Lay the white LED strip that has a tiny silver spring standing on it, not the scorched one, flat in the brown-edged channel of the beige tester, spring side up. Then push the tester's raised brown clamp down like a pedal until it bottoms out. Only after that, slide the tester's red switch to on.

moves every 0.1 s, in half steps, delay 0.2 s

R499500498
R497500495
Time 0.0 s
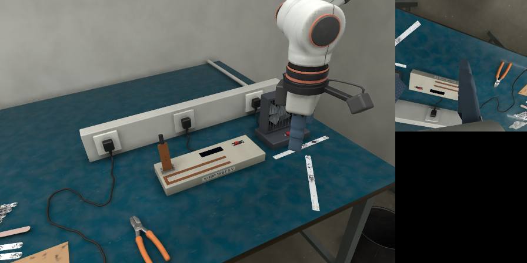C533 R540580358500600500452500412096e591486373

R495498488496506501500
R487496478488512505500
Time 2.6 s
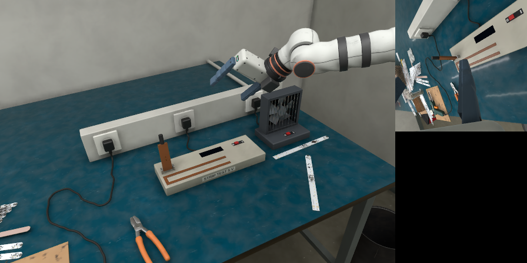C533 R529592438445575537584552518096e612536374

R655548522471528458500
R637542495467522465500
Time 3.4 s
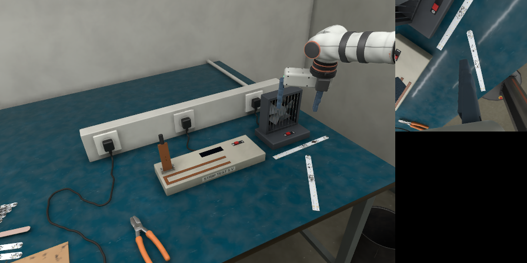C533 R583610443497600508598504479096e607542374

R512500486
hold
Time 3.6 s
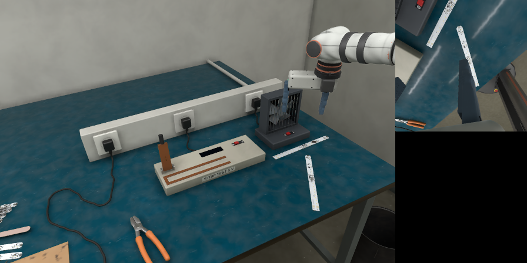C533 R586611440499600502597501478096e606543374

hold
hold
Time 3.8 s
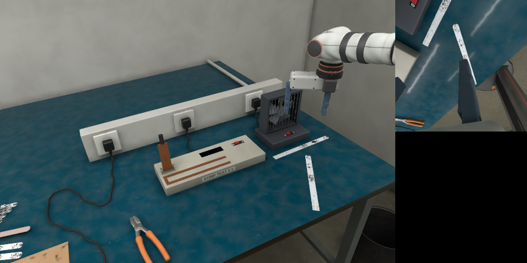C533 R586611439499600500597501477096e606544374

hold
R499498494
R500496492
hold
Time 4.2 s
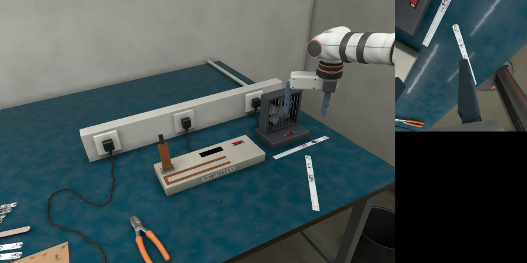C533 R586611439500600500597500477096e606544374

R499498494
hold
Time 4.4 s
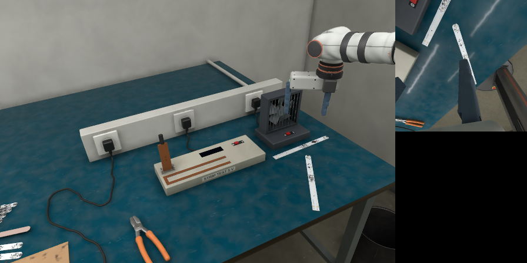C533 R586611439500600500597500477096e607542374

hold
R499500496
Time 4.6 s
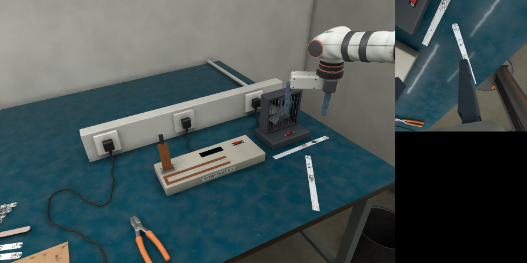C533 R586611439500600500597500477096e607542374

R499508496e496516501
R501520496e496528501
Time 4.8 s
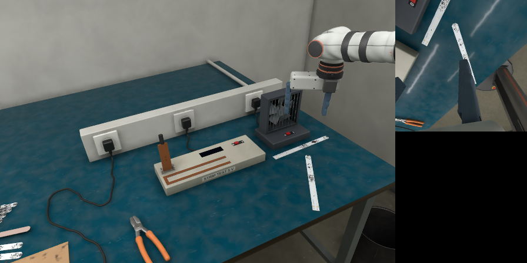C533 R586611439500600500597500477096e607542374

R501532496e496538499
R499542496e492548498
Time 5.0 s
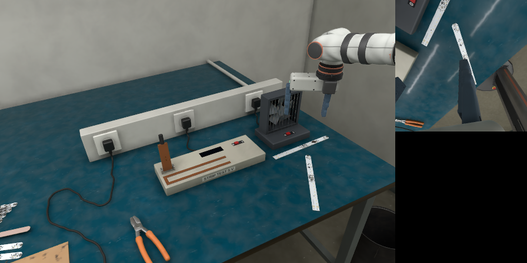C533 R586613439500600500597500477096e607543374

R499542498e490550498
R500536498e494544501
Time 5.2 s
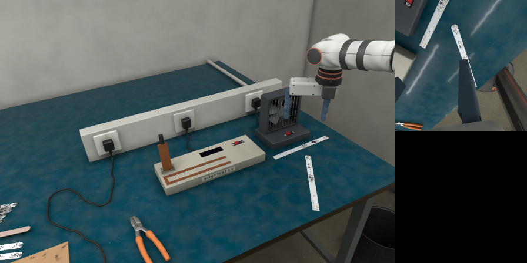C533 R587617439500600500597500477096e607547374

R501536496e498542500
R499536496e498542500
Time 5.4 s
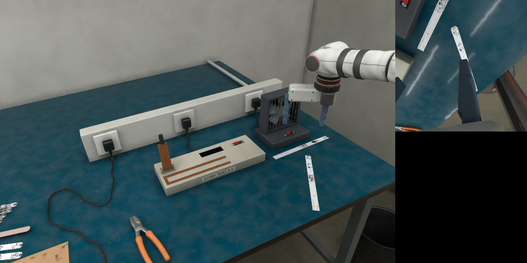C533 R586622439500600500597500477096e606552374

R499534496e498540500
R499534496e500538500
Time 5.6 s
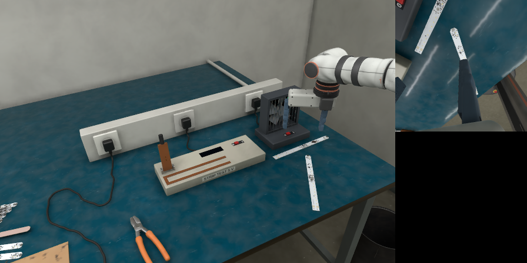C533 R586626439500600500597500477096e606557374

R501536496e500540500
R501538496e498544500
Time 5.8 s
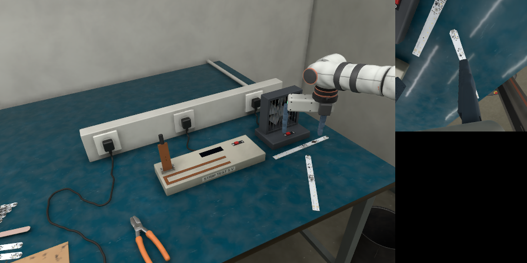C533 R586630439500600500597500477096e606561374

R501538496e498544500
R499540496e496546499
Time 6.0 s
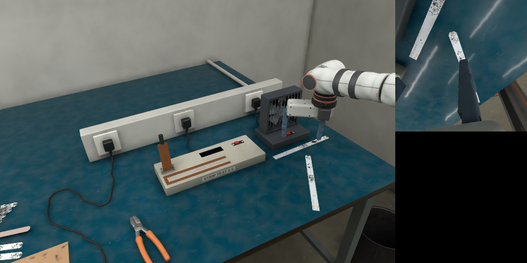C533 R586635439500600500597500477096e606565374

R499538496e496542499
R499530496e500536500
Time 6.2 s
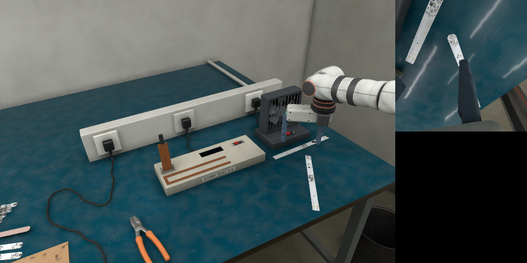C533 R587639439500600500597500477096e606569374

R501532496e500538500
R501536496e498542500
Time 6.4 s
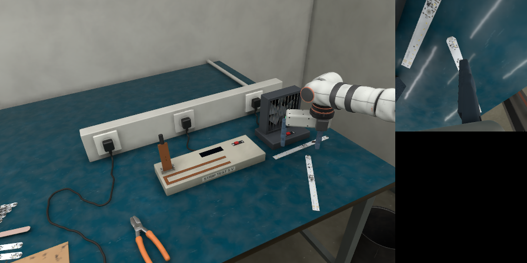C533 R586644439500600500597500477096e606574374

R501534496e498540500
R499526496e501530502
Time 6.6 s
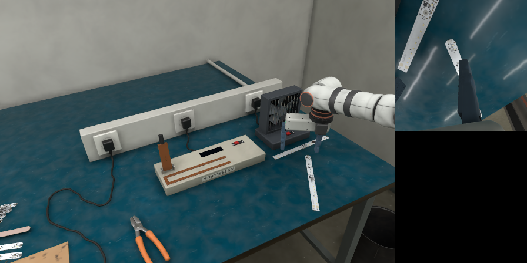C533 R587647439500600500597500477096e606578374

R499514496e505520503
hold
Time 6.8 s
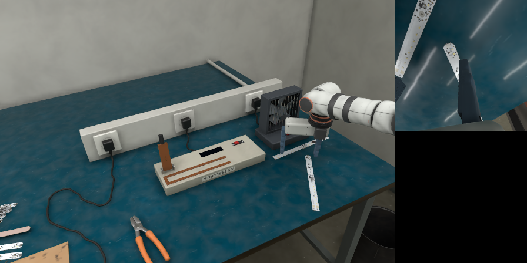C533 R586651439500600500597500477096e606582374

hold
R501498496
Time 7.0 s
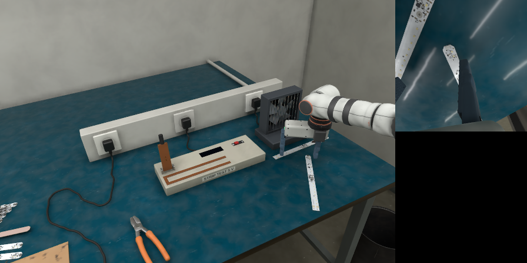C533 R586653439500600500597500477096e607584374

hold
hold
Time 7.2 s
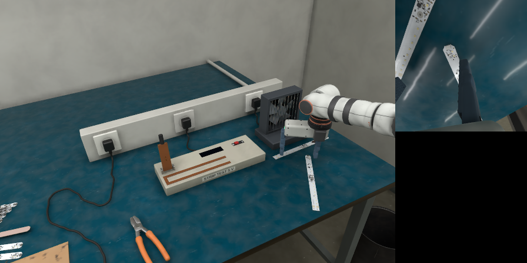C533 R586652439500600500597500477096e607583374

R500502498500500498460
R500504500500500498460
R500510502500500500460
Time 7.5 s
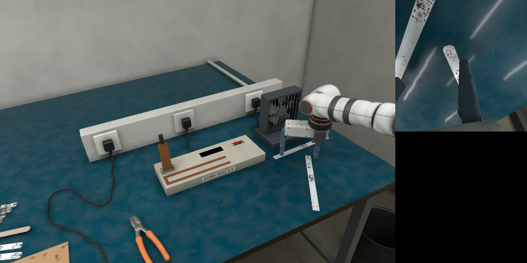C533 R586652439500600500597500477096e607583374

R501514502500500500460
R500516500500500500460
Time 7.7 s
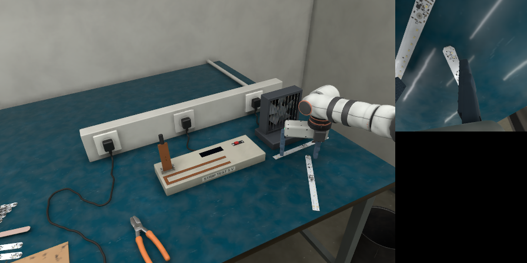C533 R587653439500600500597500477093e606585374

R499514498500500500475
R499510496
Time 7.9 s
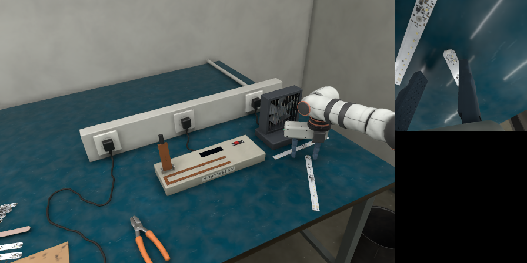C533 R587655440500600500597500477053e603588374

hold
hold
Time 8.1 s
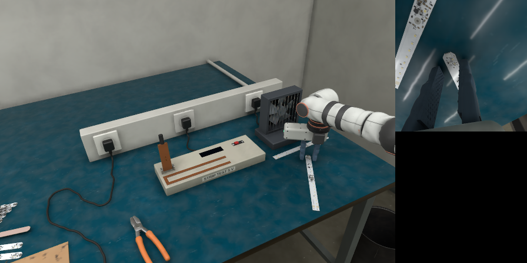C533 R587656440500600499597500477028e601589374

hold
R499500498500500500482
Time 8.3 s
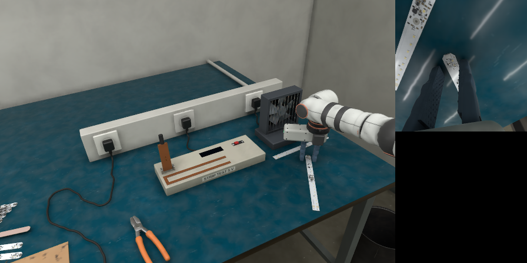C533 R587657440500600500597500477028e601590374

hold
hold
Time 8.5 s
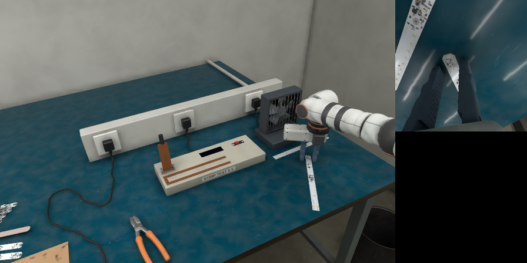C533 R587657440500600500597500477023e601590374

hold
R501494496
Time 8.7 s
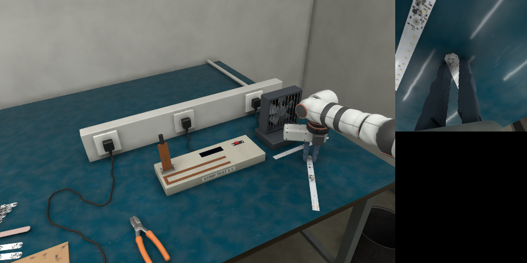C533 R587657440500600499597500477017e600590374

R499486496
R490476498500504500500
R471470499502508500500
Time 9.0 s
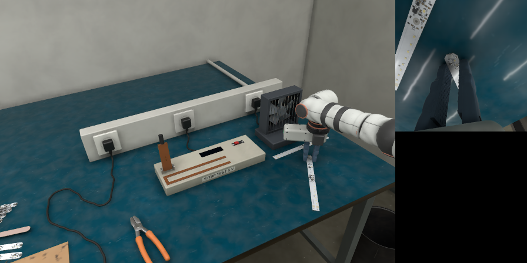C533 R587657440500600499597500477017e601590374

R453466499502516500500
R439464497500526502500
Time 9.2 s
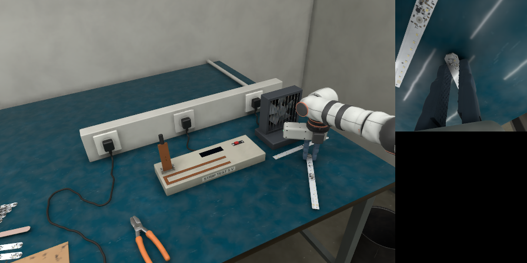C533 R586655440500600499597500476017e602588374

R429464497500532502500
R423466495501534502500
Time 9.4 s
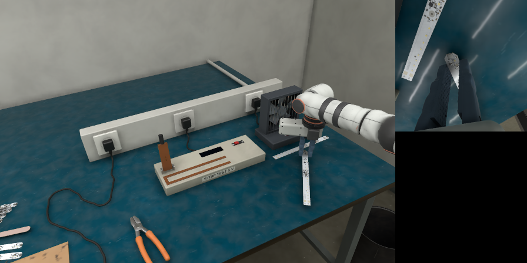C533 R581651440500600500596500470017e601589374

R421468493501534502500
R422470491501534502500
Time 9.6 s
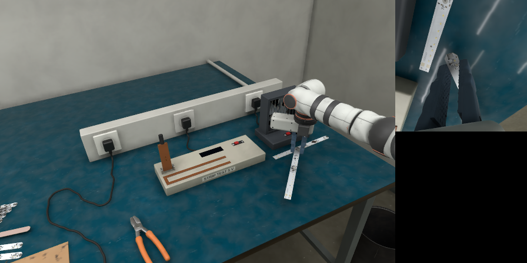C533 R573647441499600500591501459017e595590375

R420470491503536503500
R418472490503536503500
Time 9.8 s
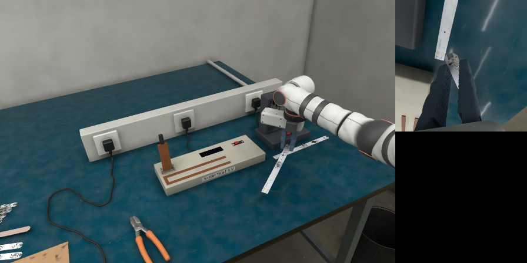C533 R564644440498600501585502447017e589592375

R415474487502536500500
R413474485502536500500
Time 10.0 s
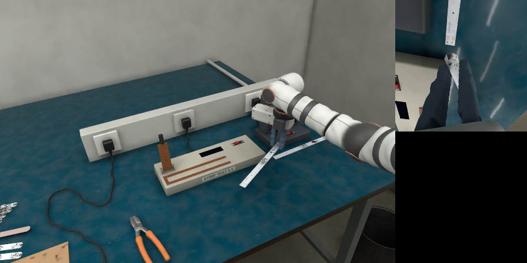C533 R556640439497600502577503436017e583593375

R413474485504534501500
R416476483503534503500
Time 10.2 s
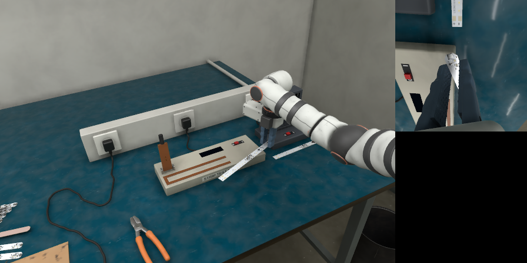C533 R546638438497600503567504426017e574593374

R423480485503528503500
R435484488502520500500
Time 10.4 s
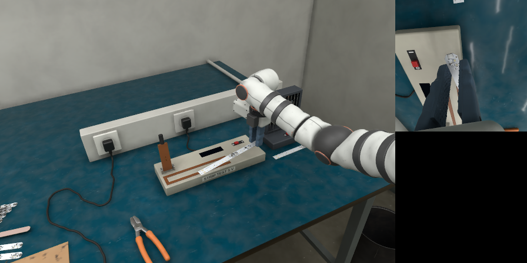C533 R537635437497600504556505417017e565591373

R450486492502514500500
R468490496
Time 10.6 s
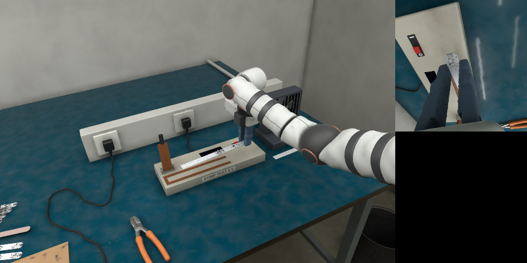C533 R528633436497600506546506411017e558589371

R484494498
R494498499500500500500
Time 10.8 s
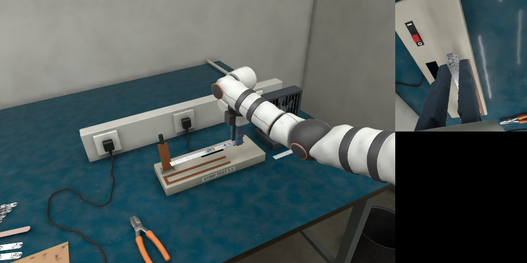C533 R522631435497600506541507409017e552585370

hold
hold
